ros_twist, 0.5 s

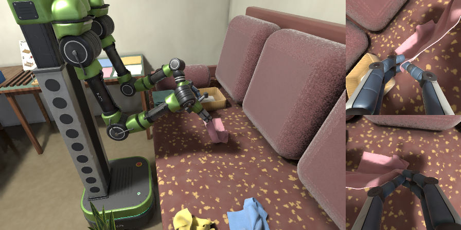R 585 -206 858, 62 1 -78, 15 -98 10, 0, tips 0 -5 145, 12 6 147, -12 2 146. L 580 -8 856, 65 -22 -72, -67 -62 -42, 0, tips 0 2 145, 12 -6 147, -12 -4 146. Base. Camera 322 -1043 1454, 9 83 -55, 99 -14 -5

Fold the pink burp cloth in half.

right_twist: {linear: {x: -0.113, y: -0.002, z: -0.083}, angular: {x: -0.01, y: 0.19, z: 0.00}}
right_gripper: {position: 0.000}
right_thumb: {thumb_x: 0.000, thumb_y: 0.000, thumb_z: 0.000}
right_index: {index_x: 0.000, index_y: 0.000, index_z: 0.000}
right_middle: {middle_x: 0.000, middle_y: 0.000, middle_z: 0.000}
left_twist: {linear: {x: -0.114, y: -0.002, z: -0.084}, angular: {x: 0.05, y: 0.10, z: -0.08}}
left_gripper: {position: 0.000}
left_thumb: {thumb_x: 0.000, thumb_y: 0.000, thumb_z: 0.000}
left_index: {index_x: 0.000, index_y: 0.000, index_z: 0.000}
left_middle: {middle_x: 0.000, middle_y: 0.000, middle_z: 0.000}
cmd_vel: {linear: {x: 0.000, y: 0.000}, angular: {z: 0.000}}
